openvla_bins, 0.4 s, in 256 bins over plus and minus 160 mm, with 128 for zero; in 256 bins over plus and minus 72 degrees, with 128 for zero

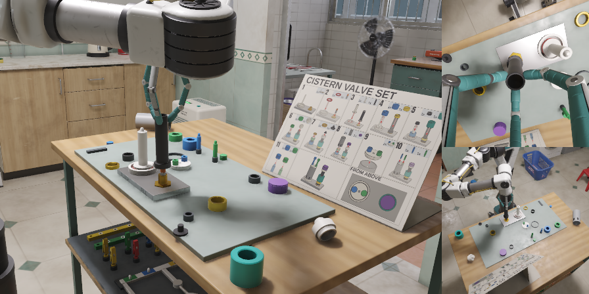R -133 -67 989, -4 95 30, 23 -29 93, 23, tips 0 -20 199, 17 10 199, -13 8 199. Base. Camera 1240, 3 -95 -31

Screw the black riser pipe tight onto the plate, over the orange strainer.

128 135 130 128 128 128 12 128 128 128 128 128 128 127 127 128 128 128 128
